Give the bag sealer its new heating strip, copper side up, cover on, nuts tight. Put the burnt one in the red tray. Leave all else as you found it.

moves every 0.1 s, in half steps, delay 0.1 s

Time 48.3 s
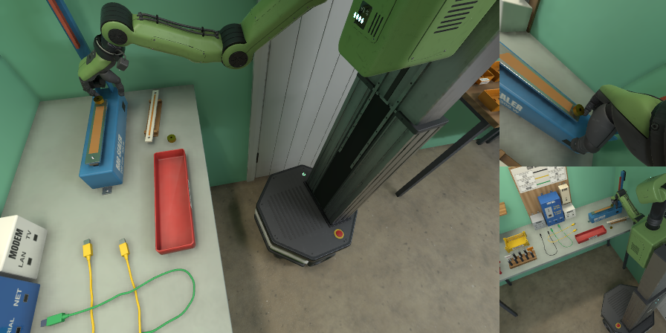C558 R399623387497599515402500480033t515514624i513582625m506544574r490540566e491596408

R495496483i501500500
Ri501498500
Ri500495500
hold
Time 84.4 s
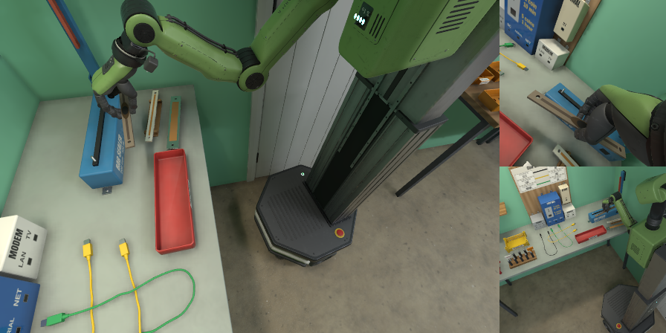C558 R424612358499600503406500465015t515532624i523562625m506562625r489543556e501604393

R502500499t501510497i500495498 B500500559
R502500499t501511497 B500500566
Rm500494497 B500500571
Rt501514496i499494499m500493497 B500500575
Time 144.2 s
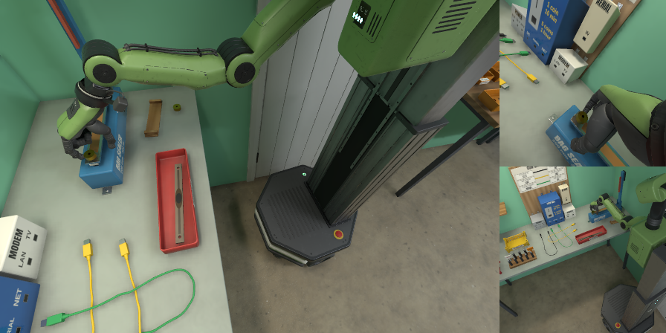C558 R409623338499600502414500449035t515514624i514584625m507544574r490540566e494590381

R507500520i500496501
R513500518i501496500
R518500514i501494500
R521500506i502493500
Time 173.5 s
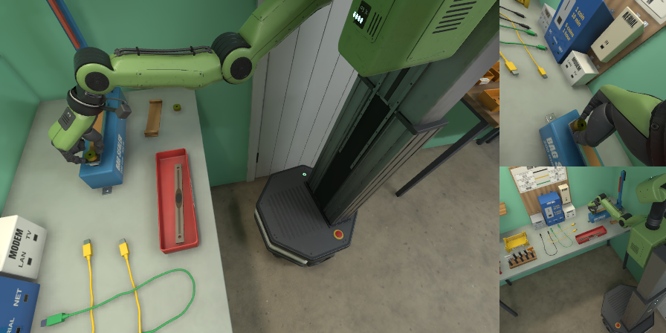C558 R406624334488599513428500431013t515527625i515566626m507544574r490540566e492586379

Rt501511497i502488497m499500499r500500499
Rt502522493i504478492m500500497r500500497
Rt503530488i505471487
Rt503526490i504475489m500500497r500500497
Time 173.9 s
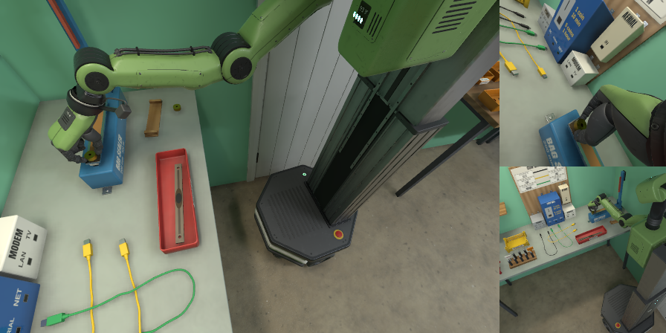C558 R406624334488599513428500431010t515529625i515564626m506544572r490540564e492586379

R502500499497504497500t503521492i503478491m500500497r500500497
R502500499493512495500t503523492i504475490m500500497
R500498500489522491500t503525491i505473489m500500497r500500497
R498498501484530488500t503527490i505472488m500500497r500501497
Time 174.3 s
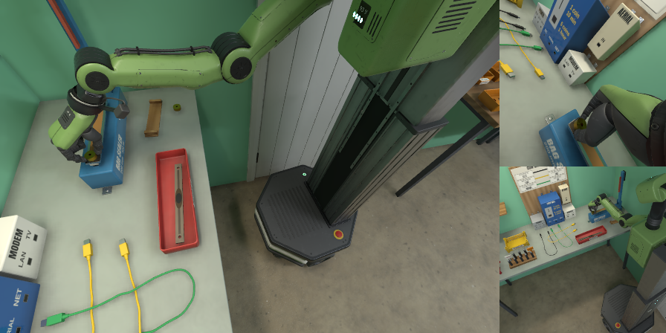C558 R406624334491599510424499435009t515530624i515564626m507544568r490540560e492586379

R498498501480534486500m500500497
R500498503480536486500m500500497r500501498
R500498503479532489500t505519494i503479492m500500497r500501498
R500500503483526493500i502480493m500501498
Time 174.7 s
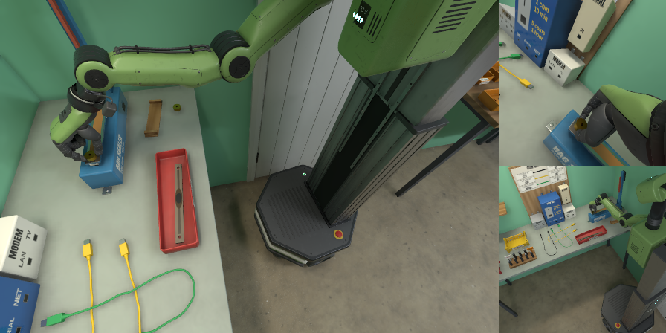C558 R406624334502600496410500456008t512530624i517564626m507544565r490541557e491586380

R500498503490516495500t507521493i502478492r500501499
R500498500496508498500t507524492i502476490r500501499
Rt507526490i504473488
R500498500500500500500t506527489i505473488
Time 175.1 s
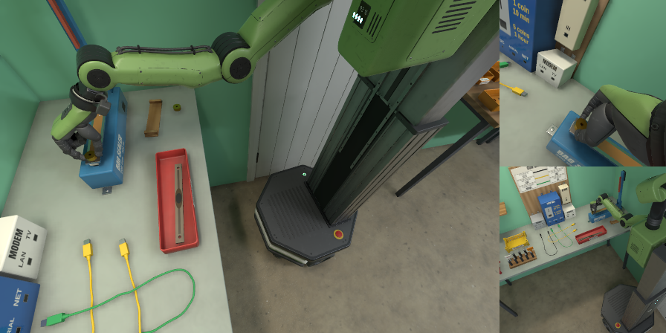C558 R406624334504599489406500466009t514530624i515564625m507545563r490543556e491587381

hold
R502498499i505473489
R502498499501498502500t502514496i502486496
R502498499504494502500t500499500i500499500
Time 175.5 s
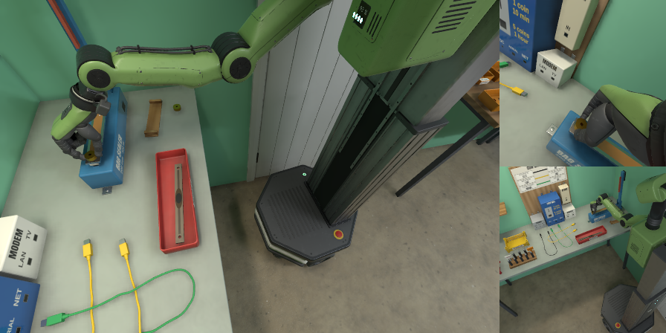C558 R406624335504599489406500466009t515530624i515564625m507545563r490543555e491587381

R500498497505492503500t500498500i500501500
R500500497508488503500t500497500i500502500
R502500499508486503500t500497500i500503500
R502500499508486503500t500496500i500504500m500500502r500499503
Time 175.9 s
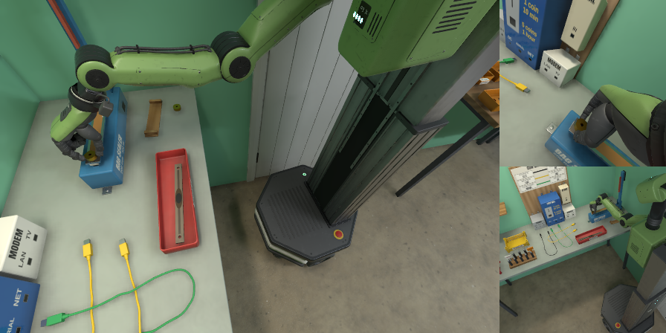C558 R406624334502600494409500459013t515527624i515566626m507545563r490543555e491586380

R502500499508486503500m500501504r500498506
R500500497508488503500m500498508r500497507
R502500499504492502500m500498508r500499506
Rr500500504
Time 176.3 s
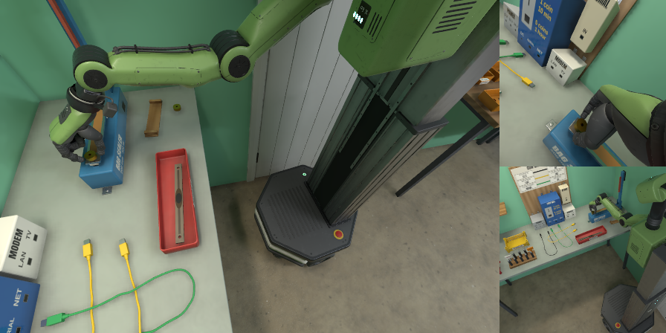C558 R406624334500600500413500450018t515524624i515570626m507544569r490540562e491585380

Rr500500503
Rm499501502
hold
Rt500504500i500494499
Rm500500501
Rt500504500i500494500
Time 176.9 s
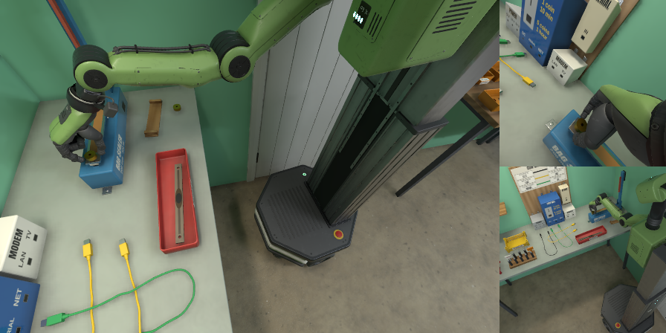C558 R406624334500600500413500450017t515524624i515569626m506544574r490540566e491585380

Rt500504500i500499500
Ri500501500
R500500500t500504500
Rt501508498i502489497m500500499r500500499
Rt502518494i503479493m500500497r500500497
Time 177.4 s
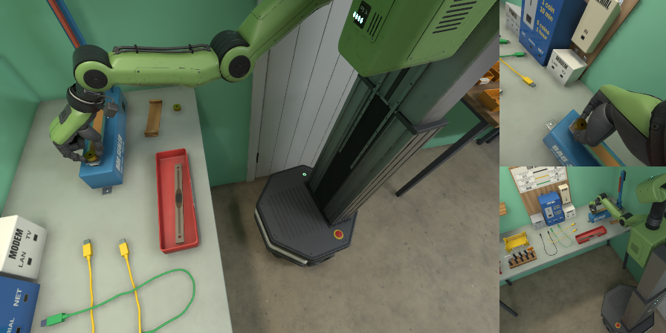C558 R406624334500600500413500450010t515529624i515566625m506544575r490540566e491585380

Rt503526490i505472489
Rt503526490m500500497r500500497
R500498500497504500500m500500497r500500497
R498498501492512497500m500500497
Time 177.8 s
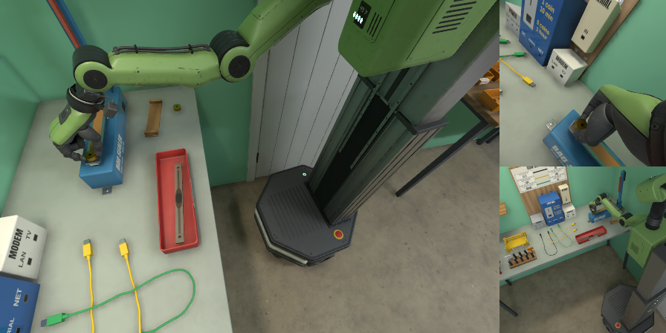C558 R406624334500600500413500450008t515530624i515563625m506544571r490540562e491585380

R500500503486522493500m500500497r500500497
R498500504482530492500
R500500506476534491500m500500497r500501497
R500500506475536493500
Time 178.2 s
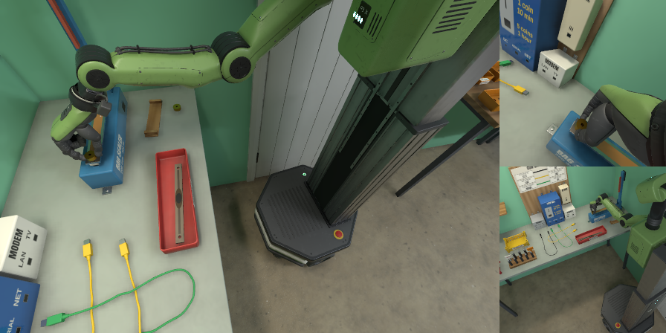C558 R406624334504599488406500467008t514530624i515563625m506544568r490540559e491586381

R500500506476532494500m500500497
R500500506480526496500m500500497r500501499
R500500506487516498500
R500500503494508500500t507526490m500501498r500501499
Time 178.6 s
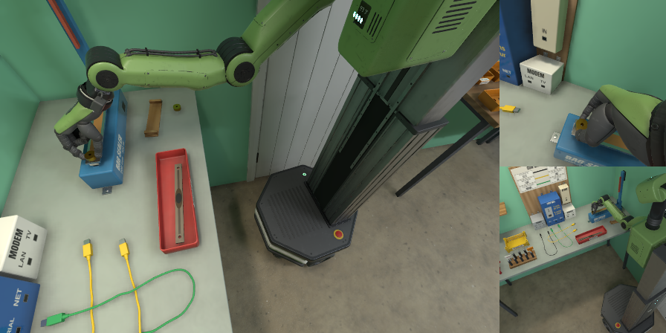C558 R406624334503596472401500488008t512531624i516563625m506544564r490542557e494591383

R500500503
hold
hold
hold
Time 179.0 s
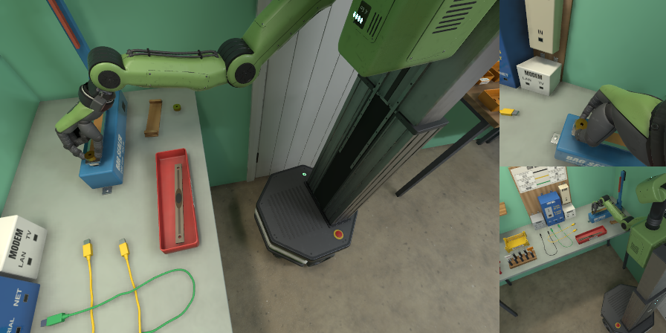C558 R406624335503595470401500490008t513531624i516563625m506545562r490542556e494591383

hold
R500500503
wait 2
R500500500508490501500t503514496i501486496
R499498498517478504500t499500500i500499500
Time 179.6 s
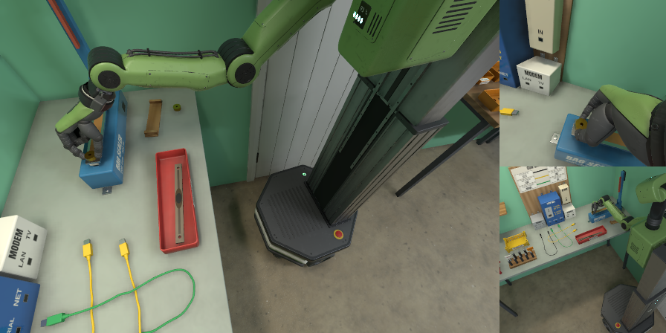C558 R406624335503596471401500489008t514531624i516563625m506545562r490542556e494591383

R500498497524466506500t499498500i500501500
R502500496531458508500t499498500i501502500
R500500494532452512500t500497500i501503500
R502500493532450515500t500497500i500503500
